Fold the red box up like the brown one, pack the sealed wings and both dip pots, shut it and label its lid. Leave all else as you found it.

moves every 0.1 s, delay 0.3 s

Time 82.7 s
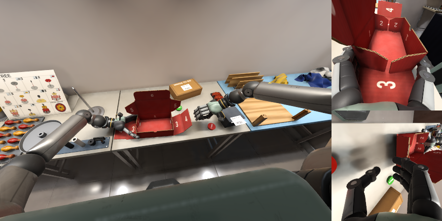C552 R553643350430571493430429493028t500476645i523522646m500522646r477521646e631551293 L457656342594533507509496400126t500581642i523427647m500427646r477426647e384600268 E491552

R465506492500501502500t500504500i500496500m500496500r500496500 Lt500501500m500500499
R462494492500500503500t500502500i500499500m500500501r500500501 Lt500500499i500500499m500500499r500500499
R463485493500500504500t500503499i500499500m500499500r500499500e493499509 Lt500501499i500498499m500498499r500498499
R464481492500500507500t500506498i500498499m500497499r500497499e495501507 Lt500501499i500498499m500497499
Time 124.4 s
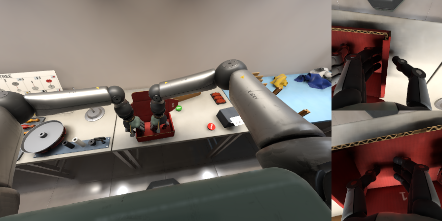C551 R491661342500600500400500491030t500476645i523524647m500523647r477523647e555554332 L456655333510599502402511483025t500522645i523479646m500480647r477480647e390558297 E491552

Ri500502501r500499499 L493485499505500473500t500501501i500500501m500501500r500501500e466508451
L493489499505500476500t500497501i500504500m500504500r500504500
L494493500504500481500i500504500
Rm500503500r500501500 L495498500502500487500t500496500i500505500m500504500r500504500
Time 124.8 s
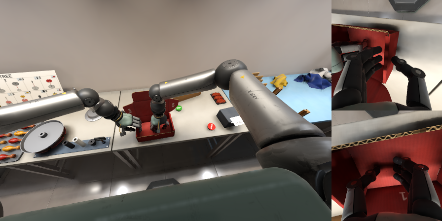C551 R492661342500600500400500491029t500475645i523523647m500523647r477523647e556554332 L456646333545589508412546484020t500520644i523480646m500482646r477482646e372560278 E491552

L497500500501500493500t500496500i500504500m500504500r500504500
L500501500t500496500i500504500m500504500r500504500
Rt500497502 L501505500t500496500i500504500
Rr500500501 L502509500t500495498i500503499m500503499r500503499
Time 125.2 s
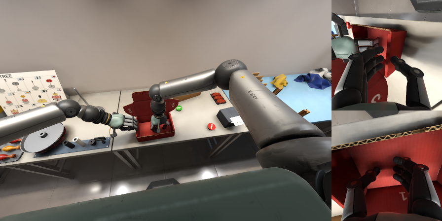C551 R492661342500600500400500491030t500475645i523523647m500523647r477522646e556554333 L454643333568572512429569488014t500517645i523485646m500486646r477486646e365563265 E491552

Rm500501501 L503511500t500486494i500507497m500507497r500507497
Ri500501501 L503511500t500499500i500501500m500500501r500501500
Rm500500501 L503513500t500499500i500501500m500501500r500501500
L503516500
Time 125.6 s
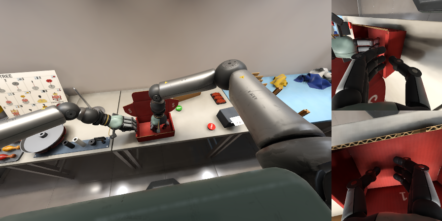C551 R492661342500600500400500491031t500476645i523524647m500524646r477523646e556554333 L454645333570571513430571488005t500513644i523489646m500490646r477489646e365564264 E491552

L504516500
Rt500496501i500501501m500499500 L503513499r500502500
L502509499
Ri500501501 L501505499
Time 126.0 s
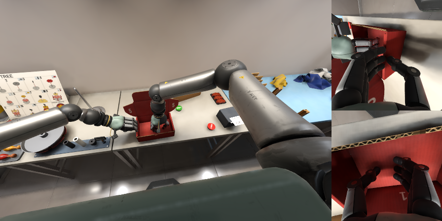C551 R492661343500600501400500491031t500476645i523524647m500524647r477523647e556554333 L454646334571570514431572489002t500509643i523488646m500489646r477489646e365566266 E491552

Ri500501501r500501500 L501504499
hold
hold
R505497499 L499494499498500502500
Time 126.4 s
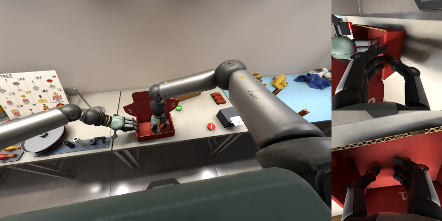C551 R492661343500600500400500491031t500475645i523523647m500524647r477522647e556554333 L454646334570570513431572489002t500509643i523488646m500488646r477489646e365566265 E491552

R505482498t500495501i500503501m500501500r500503500 L494483497498500503500
R503465498t500494500i500506500m500505500r500506500e507476500 L484474491498500507500t500503501i500499500m500499500r500499500e496493497
R504454494t500493499i500508499m500509500r500509500 L473471481498500513500t500509502i500493501m500493501r500493501e491475487
R509449493t500492499i500510499m500511500r500510500e511461497 L464475473497500519500t500512502i500490501m500490501r500490501e492467489
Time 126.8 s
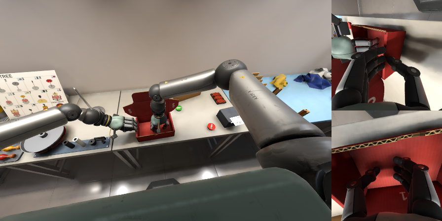C551 R493660342501600500400501491032t500474645i523524647m500523647r477523647e556554332 L454645333570571512430571487001t500509643i523489646m500490646r477490646e365565265 E491552

R518451494t500490500i500511500m500511500r500511500e518458495 L460481470496500523500m500491501e493473491
R536463498500499500500t500489500i500511500m500511500r500511500e534469493 L459484469495500525500t500507501r500495500e496479494
R553478501500498500500t500489500i500510500m500511500r500511500e549482490 L460485470495500526500
R563491502499498500500 L467488474495500523500t500502500
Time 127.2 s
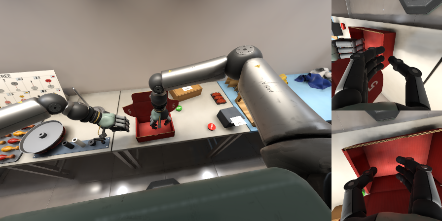C552 R494642340500600501400500491046t500467645i523531647m500531647r477531647e561541331 L442635326556582510419557485012t500515644i523485646m500485646r477485646e361555258 E491552

R566497503499498500500 L475491480496500517500e503483505
R566500503500498500500 L486495488498500510500e503486505
R566501503500498499500
R566500503500498499500
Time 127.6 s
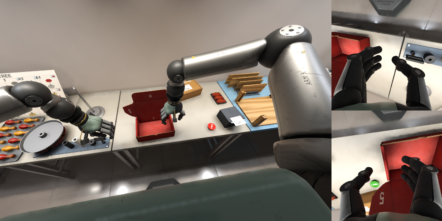C552 R514631340500600501401500489070t500456645i523543647m500543647r477543647e581531327 L425629313524597505405525482023t500521645i523480647m500480647r477480647e360548255 E491552

R566500504500498499500
R566501504500498499500e544504467
R564503503500498500500e539507466
R558512503500498500500e532513470
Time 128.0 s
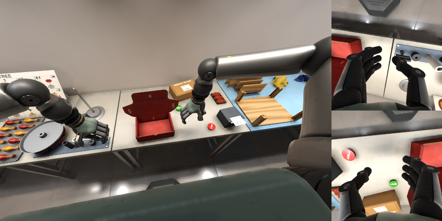C552 R543631342500600500401500486073t500454645i523544647m500545647r477545647e606532316 L420628310516599503403516482024t500522645i523480647m500480647r477480647e360544255 E491552

R548523502500498499500e522518479 L500500499
R528531501
R509533500
R500522500
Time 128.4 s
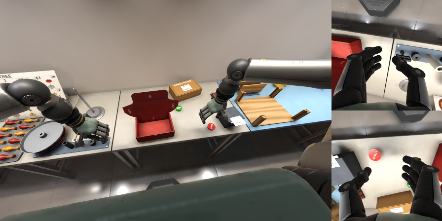C551 R569634343499600500401499483073t500454645i523544647m500545647r477545647e624536301 L420628311516599503403516482024t500522645i523480647m500480647r477480647e360544256 E491552

hold
R499499498501500500500
hold
R500499499
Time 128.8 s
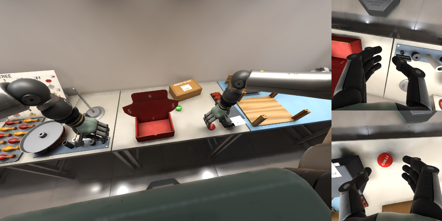C552 R577646344500600500402500482073t500454645i523544647m500545647r477545647e626542299 L420628311516599503403516482024t500522645i523480647m500480647r477480647e360544256 E491552

hold
hold
hold
R499500499 L499500498
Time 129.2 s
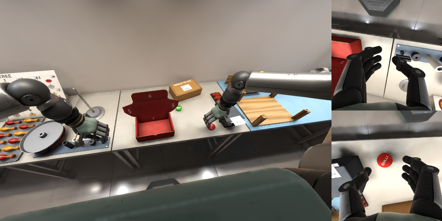C551 R577646344500600500402500482073t500454645i523544647m500545647r477545647e626542300 L420628311516599503403516482024t500522645i523480647m500480647r477480647e360544256 E491552

hold
hold
hold
R503509502
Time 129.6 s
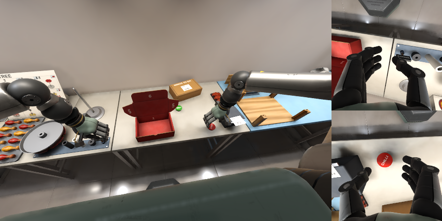C552 R577646344500600500402500482073t500454645i523544647m500545647r477545647e626542300 L420628311516599503403516482024t500522645i523480647m500480647r477480647e360544256 E491552

R505519505t500502500i500498500m500499500r500498500
R504523504t500505500i500496500m500495500r500495500
R502522502t500501500i500499500m500499500r500499500
R501520500t500505500i500498500m500498500r500498500e498514504
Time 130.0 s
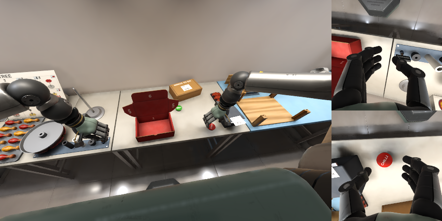C551 R577648344500600500402500482073t500454645i523544647m500545647r477545647e626543300 L420628310516599503403516482024t500522645i523480647m500480647r477480647e360544256 E491552

R500518499t500501500m500499500e498517503
R500511498t500502500
R500503499t500505500i500497500m500497500r500497500
Rt500500499i500500499m500500499r500500499
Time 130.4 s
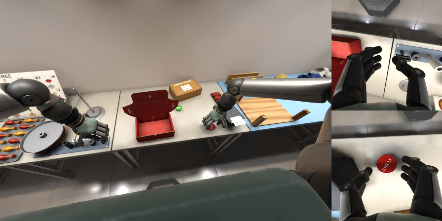C552 R578658346500600500402500482068t500456645i523542647m500543647r477542647e624548302 L420628310516599503403516482024t500522645i523480647m500480647r477480647e360544255 E491552

Rt500504500i500498500m500498500r500498500
Rt500501500
Rt500505500i500495500m500495500r500495500
Rt500505500i500495500m500495500r500495500
Rt500505500i500495500m500495500r500495500
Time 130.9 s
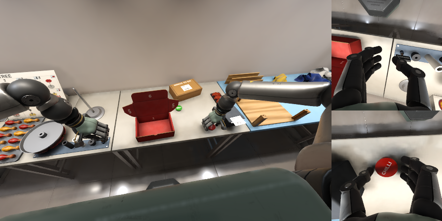C552 R578660346500600500402500482063t500460645i523540646m500540646r477540646e624550302 L420628310516599503403516482024t500522645i523480647m500480647r477480647e360544255 E491552

Rt500505500i500495500m500495500r500495500
Rt500505500i500495500m500495500r500495500
Rt500505500i500495500m500495500r500495500
Rt500505500i500495500m500495500r500495500
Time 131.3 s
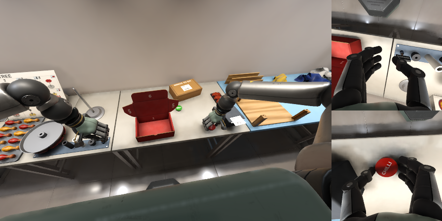C552 R578660346500600500402500482053t500465645i523535647m500535647r477535647e624550302 L420628310516599503403516482024t500522645i523480647m500480647r477480647e360544255 E491552

Rt500499500i500495500m500500499r500495500
Rt500499500i500495500r500495500
Ri500495500r500495500
Ri500501500r500495500
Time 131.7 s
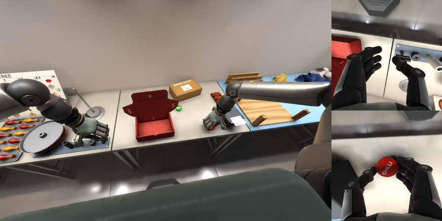C552 R578660346500600500402500482047t500468645i523529647m500533647r477529647e624550302 L420628310516599503403516482024t500522645i523480647m500480647r477480647e360544255 E491552

Ri500501500m500501501r500495500
Rr500495500
Rr500495500
Rr500495500
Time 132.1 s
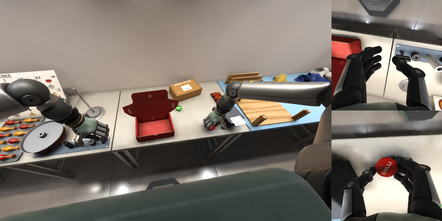C552 R578660346500600500402500482049t500466645i523528647m500533646r477523647e624550302 L420628310516599503403516482024t500522645i523480647m500480647r477480647e360544255 E491552

Rr500495500
Rr500495500
Rr500495500
Rr500495500
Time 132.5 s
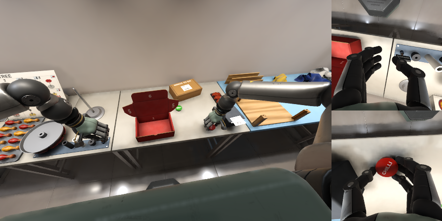C552 R578660346500600500402500482050t500466645i523528647m500534647r477518647e624550302 L420628310516599503403516482024t500522645i523480647m500480647r477480647e360544255 E491552

Rr500494500
Rr500494500
Rr500493500
Rr500493499
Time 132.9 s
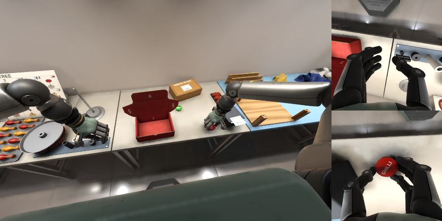C552 R578660346500600500402500482050t500466645i523528647m500534647r477513647e624550302 L420628310516599503403516482024t500522645i523480647m500480647r477480647e360544255 E491552

Rt500503499i500498499m500498499r500497498
Rt500507499i500496499m500496499r500497498
Rt500510498i500495499m500495499r500497498
R500498499t500506499i500496499m500498500r500498499
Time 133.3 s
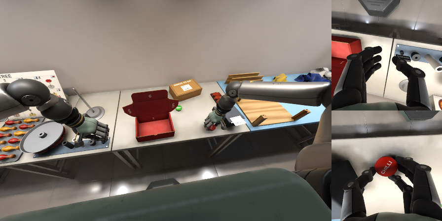C552 R578660346500600500402500482050t500466645i523528647m500534647r477508648e624550302 L420628310516599503403516482024t500522645i523480647m500480647r477480647e360544255 E491552

R500489499t500506499i500495499m500497500r500497499
R500480499
R500485499
R500494499r500498499
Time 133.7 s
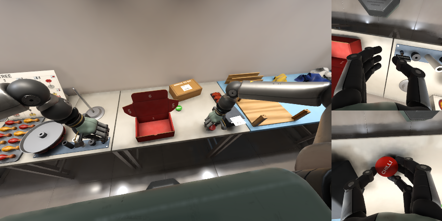C552 R578660345500600500402500482045t500469645i523528647m500531646r477507646e624550302 L420628310516599503403516482024t500522645i523480647m500480647r477480647e360544255 E491552

hold
hold
R500484499
R499469499
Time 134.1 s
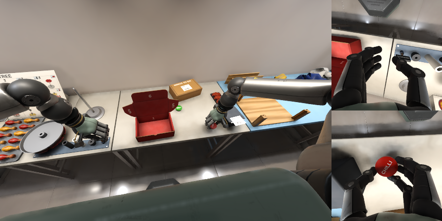C551 R578655346500600500402500482044t500469645i523528647m500531646r477506646e625548301 L420628310516599503403516482024t500522645i523480647m500480647r477480647e360544256 E491552

R495459498
R489457497500500499500
R472464496500500498500e485478515 L500499499
R456475495500500497500t500507499i500494499r500499500e471474528
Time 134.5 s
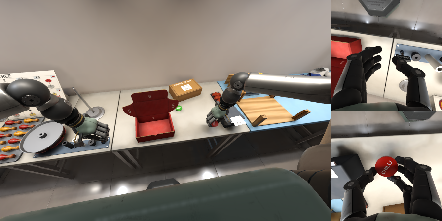C552 R578647345500600501402500482044t500469645i523528647m500531646r477506646e626546299 L420628310516599503403516482024t500522645i523480647m500480647r477480647e360544255 E491552

R447487494500500496500t500506499e460477536
R443495493500500496500e451479538
R442498492500500496500t500505499i500495499e446485537
R442498492500500497500e440486533
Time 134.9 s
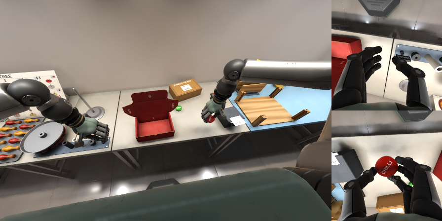C551 R564633344503600501402503482044t500469645i523527647m500531646r477507646e621537304 L420628311516599503403516482024t500522645i523480647m500480647r477480647e360544256 E491552

R443499492501500497500e437485528
R443499493501500496500e435490524
R442499492501500497500e434492518
R442499492501500497500e431489511
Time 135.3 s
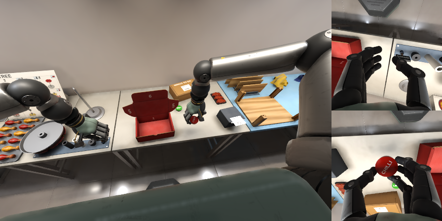C552 R539633341509600502402510482044t500469645i523527647m500531646r477507646e599530320 L420628310516599503403516482024t500522645i523480647m500480647r477480647e360544255 E491552

R443498493501500497500e431493506
R445499493500500497500e435501502
R450506493500500497500
R460514494501500497500
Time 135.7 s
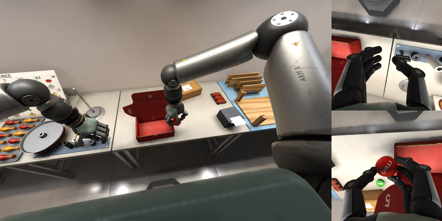C552 R514632339516599503403516483044t500469645i523527647m500531646r477507646e569524327 L420628310516599503403516482024t500522645i523480647m500480647r477480647e360544255 E491552

R476524497
R492532499
R502534500
R505532500t500507499i500494499m500496499
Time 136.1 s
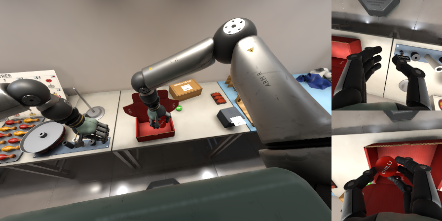C552 R494637337521598504404521483044t500469645i523527647m500531646r477507646e544527328 L421628310516599503403516482024t500522645i523480647m500480647r477480647e361544256 E491552

R505528499t500506499r500499500
R505524499t500505499i500495499m500497499
R505518500
R504512500t500504499i500496499m500498500r500499500
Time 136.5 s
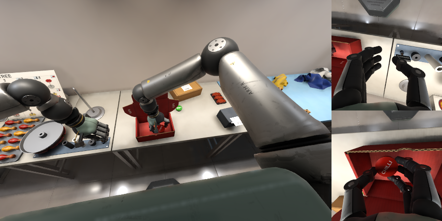C552 R494651337521598504404521483044t500469645i523527647m500531646r477507646e539537329 L421628310516599503403516482024t500522645i523480647m500480647r477480647e360544255 E491552

R503506500t500501500i500499500m500499500r500500499
Rt500499500i500501500m500501500r500501500
R501499499
Rt500499500i500501500m500501500r500502500
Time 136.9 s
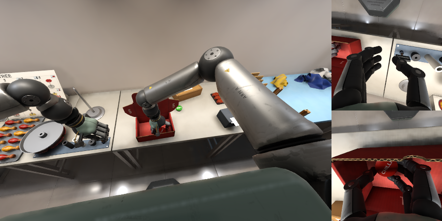C552 R495659337520598504404521483045t500469645i523527647m500531646r477507647e539543329 L421628310516599503403516482024t500522645i523480647m500480647r477480647e361544255 E491552

Rt500499500i500501500m500501500
Rt500497500i500503500m500503500r500504500
Rt500493500i500507500m500507500r500511500
Rt500491500i500512500m500510501r500514500
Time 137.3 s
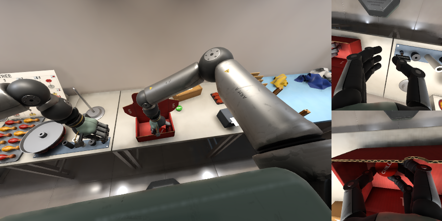C552 R495659337520598504404521483047t500467645i523529647m500532646r477508646e539544330 L421628310516599503403516482024t500522645i523480647m500480647r477480647e360544255 E491552

Rt500493500i500512499m500510500r500517500
Rt500497500i500510499m500509500r500515500
Rt500501500i500507499m500508500r500513500
Ri500505500m500508500r500511500
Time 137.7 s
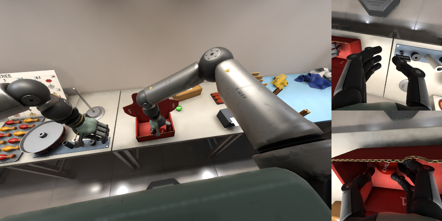C552 R495659337520598504404521483059t500461645i523535647m500537646r477519646e539544330 L421628310516599503403516482024t500522645i523480647m500480647r477480647e360544256 E491552

Rt500502500i500503501
Ri500501501m500507501
Ri500500501
Ri500499501
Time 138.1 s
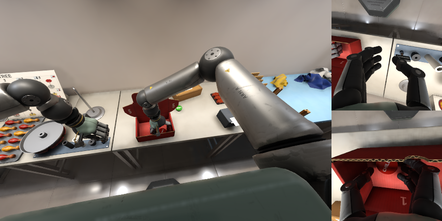C552 R495658337520598504404521483064t500460645i523542646m500542646r477534646e540544330 L420628310516599503403516482024t500522645i523480647m500480647r477480647e360544256 E491552

R500499499
R498489498i500498501
R496476498i500497500
R495468498i500496500m500497500
R496464498m500494500
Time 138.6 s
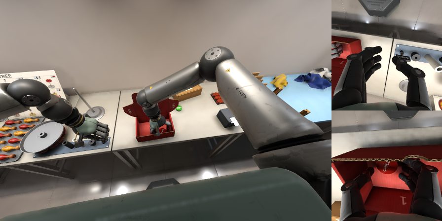C551 R495658337520598504404520483066t500461645i523542647m500544647r477537646e540543330 L420628310516599503403516482024t500522645i523480647m500480647r477480647e360544256 E491552

R499460498m500493500e498466493
R507458500t500497500i500503500m500499500r500504501e506463493
R527467505500499500500t500493500i500506500m500504500r500508501e527470497
R547481509499498501500t500493500i500507500r500508500
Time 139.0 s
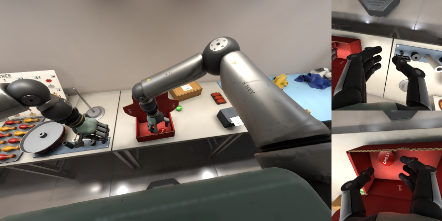C552 R493646337520598504404521483066t500461645i523538647m500545647r477537646e540536329 L421628310516599503403516482024t500522645i523480647m500480647r477480647e361544255 E491552

R559492511499497502500
R562497512499497502500m500500499
R562499513499497502500m500499500e556493493
R561499514499496501500m500499500
